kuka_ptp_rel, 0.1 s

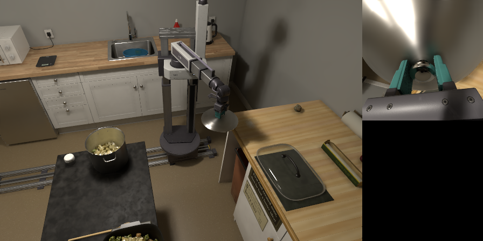R joints -23 103 103 0 -90 -25, 608 237 1088, 0 0 -100, -75 66 0, 40. Torso joints 801. Base. Camera 1798 -80 2107, -75 4 -67, 5 100 0

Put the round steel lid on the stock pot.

PTP_REL {A1 2.22, A2 -1.8, A3 -1.8, A4 -0.16, A5 0.03, A6 0.93}
GRIP(1.0)
